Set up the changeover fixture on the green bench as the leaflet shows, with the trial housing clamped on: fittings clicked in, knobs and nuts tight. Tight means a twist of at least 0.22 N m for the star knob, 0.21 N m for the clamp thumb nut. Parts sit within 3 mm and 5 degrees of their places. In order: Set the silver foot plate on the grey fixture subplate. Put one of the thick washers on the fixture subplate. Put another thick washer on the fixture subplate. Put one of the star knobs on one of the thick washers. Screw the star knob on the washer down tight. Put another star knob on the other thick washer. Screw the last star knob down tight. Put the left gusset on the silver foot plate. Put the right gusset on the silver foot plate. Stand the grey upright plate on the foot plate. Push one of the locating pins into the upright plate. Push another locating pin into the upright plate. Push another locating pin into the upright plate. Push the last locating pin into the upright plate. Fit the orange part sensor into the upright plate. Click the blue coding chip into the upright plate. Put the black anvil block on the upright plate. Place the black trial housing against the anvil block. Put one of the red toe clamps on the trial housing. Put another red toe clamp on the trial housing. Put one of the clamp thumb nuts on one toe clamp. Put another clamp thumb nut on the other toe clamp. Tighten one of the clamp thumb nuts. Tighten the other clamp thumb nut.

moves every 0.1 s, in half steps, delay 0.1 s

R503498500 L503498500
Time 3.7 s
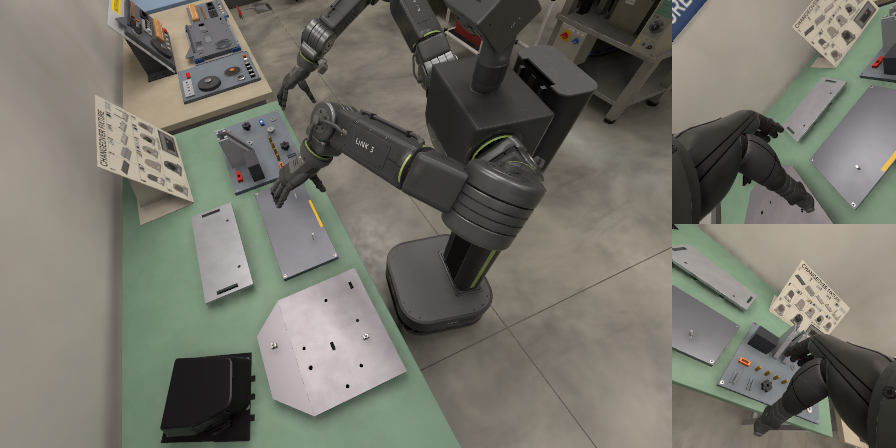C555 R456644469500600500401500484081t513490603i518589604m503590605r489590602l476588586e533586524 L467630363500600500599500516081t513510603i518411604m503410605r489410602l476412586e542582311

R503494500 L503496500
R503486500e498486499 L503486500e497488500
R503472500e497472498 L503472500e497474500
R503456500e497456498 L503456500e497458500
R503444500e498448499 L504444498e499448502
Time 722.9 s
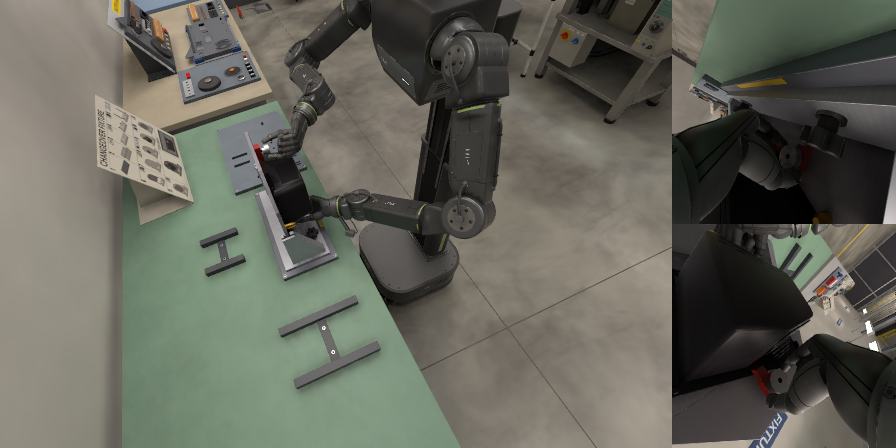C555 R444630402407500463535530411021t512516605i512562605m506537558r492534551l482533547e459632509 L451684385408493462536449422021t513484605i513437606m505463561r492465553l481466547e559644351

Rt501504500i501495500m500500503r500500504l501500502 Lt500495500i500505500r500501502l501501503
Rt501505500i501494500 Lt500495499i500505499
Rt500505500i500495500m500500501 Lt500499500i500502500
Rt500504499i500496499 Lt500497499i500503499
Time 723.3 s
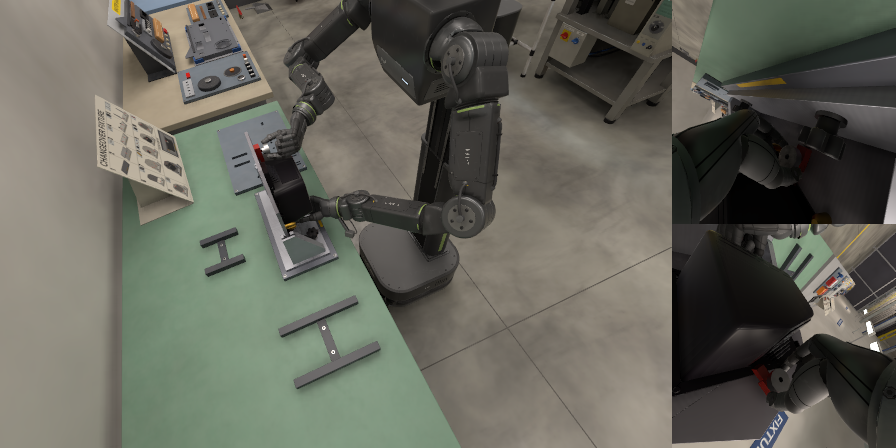C555 R444630402407500463536530412017t512519605i513560606m505536562r492534555l482533550e459631509 L451684385408493463536450421016t513481605i513440606m505464562r492467555l482467550e559644352

Rt501512497i501488497m500500498r500500498l500500498 Lt501489498i501512498m500500499r500499499l500499499
Rt502520494i503480493m500500497 Lt502480494i503520494m501500497r500500497l500500498
R500498503491500496500t502521493i503479492r500500497 L503498502490498497500t502477493i503522493
R502498501460500484500t503522493i504478492m500500497l501500498 L500496503460496487500m500500497l501500498
R502498501428500471500r500500498 L500498503429492472500m500500497r500500498l501500498
R503498502402500462500m500500497r500500498l501500498e623614521 L502498501401492459500r500500498
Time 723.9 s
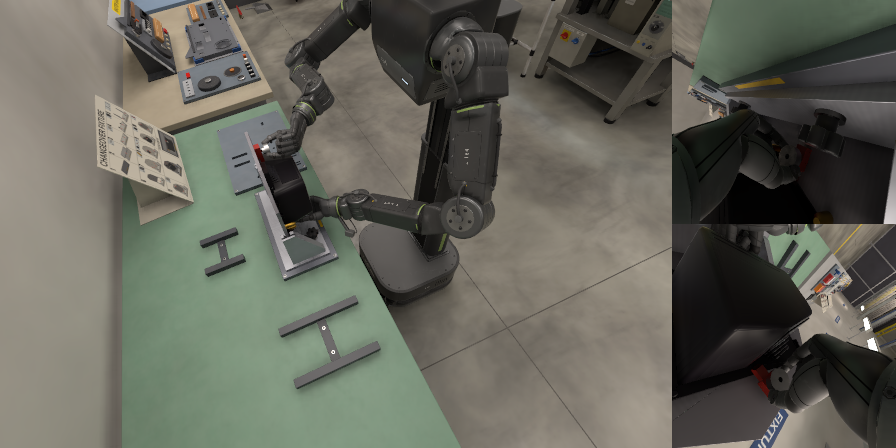C555 R444630402407500463536523410013t512521604i513557605m505536559r492534552l482533548e461633510 L451684385408492462536445425013t513479604i513443605m506464559r492467553l482467548e558643351

R505498503390498458500t504523493i501480493r500500498l500500498 L504500501390490451500t499480493m500500497r500500498l500500498
R505500503397498461500 L504500501398492454500t498482494i503519494r500500498l500500498
R504504505413500467500t505523493m500500498r500500498l500500498e708606442 L504500501410494461500t497484495i503517495m500500497r500500498
R502510504429502472500t505519495i502487496m500500498e654564442 L504498501424494468500t498485496i503515496m500499498r499500498l500499498
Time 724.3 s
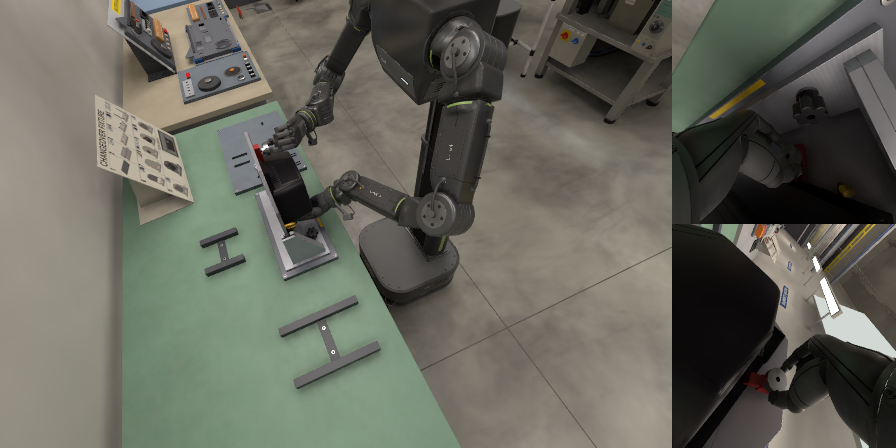C555 R444628402407500462535462415013t511520604i513554604m505536556r492534550l482533545e484653511 L451684385408491462521407469013t515479604i512443605m506464555r492467551l483467546e544638348

R504510501443502477500t504513497i501493498m500500498r500501498l500501499e573528466 L504498501438494473500t497487496i502513496r499499498
R504508501462500485500t504510498i501494499m500501498l500501499e518506486 L502498501460494484500t498488497m500499499
Rt503505499i501495499m500500499 Lt500493498i501508498
R506502499t501500500i500497499m500500501r500499501l500499500 L502498504t501499500i501502500m500501500r500501501l500500501
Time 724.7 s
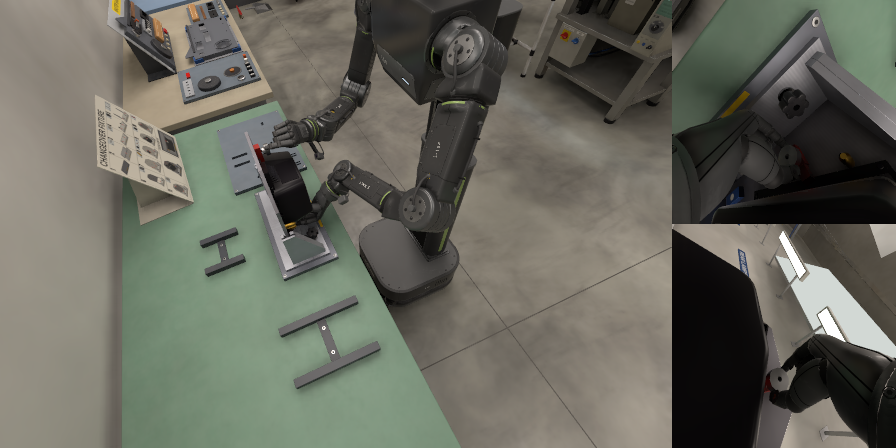C555 R444629402407500463526430434013t510521604i512557605m505537554r492534548l482534544e501661504 L451684385407492463506400507014t512479604i512442605m505463553r492466548l482466544e535639352

R506502499508500503500t501498500i500498499 L505498503508500503500t501500500i501499500l500501501
R504500501531500512500t501498500i500499499e501500506 L506498502531502512500t500501500i500499500
R504496501551500521500t501498500i501500500e444480531 L504498501554504521500t500502500i500498500
R504494501568500529500t501497500i501500500 L502500501571506528500t500502500i500498500
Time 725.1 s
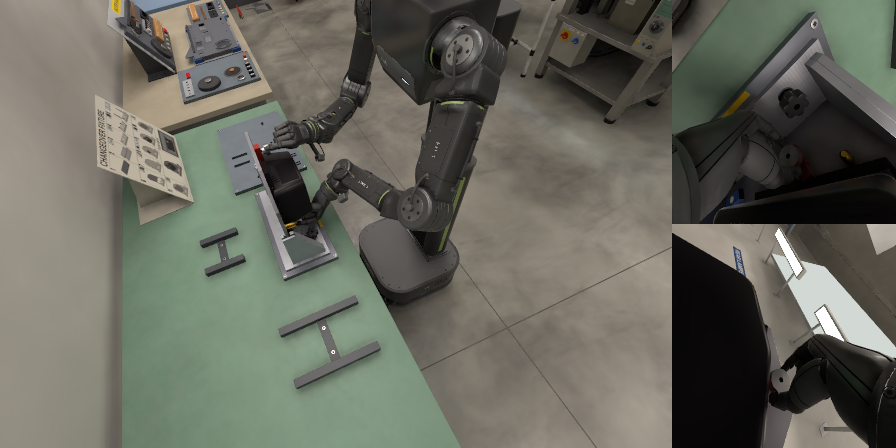C555 R444630402407501463527432432016t510519604i512559605m505537554r492533549l482533544e502661504 L451684385408493462506400504016t513481605i513440605m506464553r492467549l482467545e536639352

R503496500588500535500t500496500i500502500 L499498502588508538500t500503500i500497500
R502502501606500541500t501497500i500502500 L499498502602510543500t500503500i500498500m500500501r500500501
R499506504616498543500t500498500i500501500 L502496501610510546500t500502500i500499500m500500505r500500502l501500501e589516495
R501508506615498542500t500499500m500500502r500500501l501500501 L504498501606512544500m500499506r500499504
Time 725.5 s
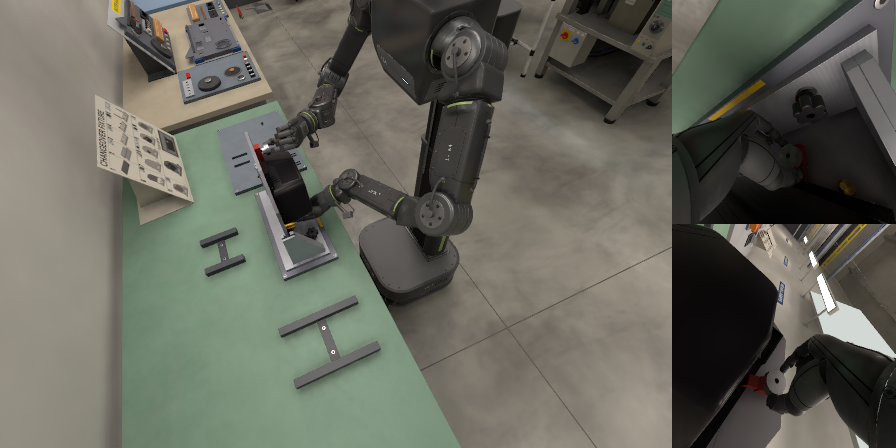C555 R445629401407499463536473411021t511515604i512561605m505537554r492533549l482533544e478649511 L451684386408492461525412459020t513483604i513437605m506464553r492467549l482467545e546638348

R501506506586498531500t501501500i500501500m500500505r500500503l500500503 L508502499577510530500m500499506l500499503
R500502503t501502500m500500505 L508506499543508516500m500500504r500500502l500500503
Rm500500505l500501504 Lm500500503r500500502
Rr499501503l500500503
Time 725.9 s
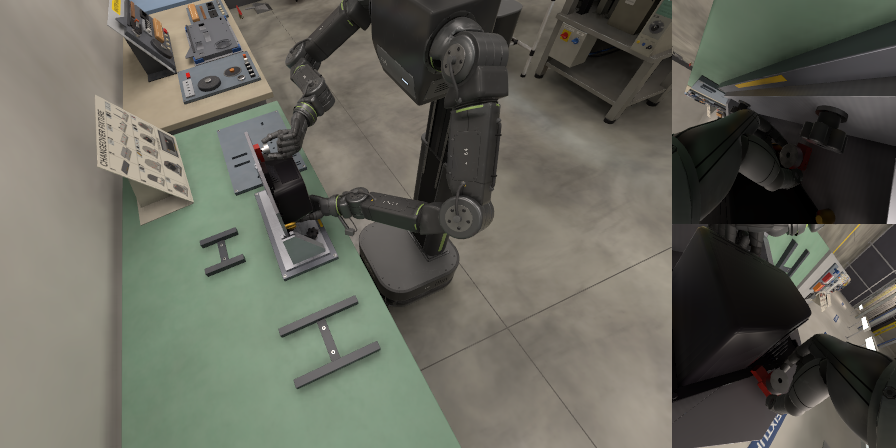C555 R444630402407499462536528411022t512515604i513561605m505537559r492533551l482533546e459632510 L451684385408492462536448422021t513484604i513437605m506463560r492466553l482467547e558643351

Rm500500502l500500502 Ll500500502
Rt501502500i500499500r500500503l500500502 Lt500498500i500502500r500500501
Rt501505500i500496500m500500501r500500502 Lt500495500i500505500
hold
